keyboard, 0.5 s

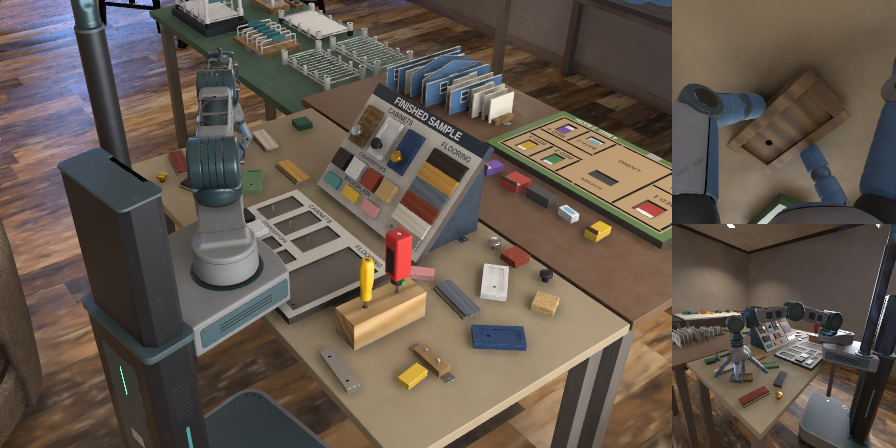R -334 1115 1955, -2 100 -7, 98 0 -22, 54, tips 0 -36 157, 119 0 142, 0 37 157, -120 0 141. Base. Camera 1137, -1 58 82, 100 1 0

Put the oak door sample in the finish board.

> d15 r34 s54 e5 x15 index -8 0 6 middle 0 -1 0 ring 7 0 5
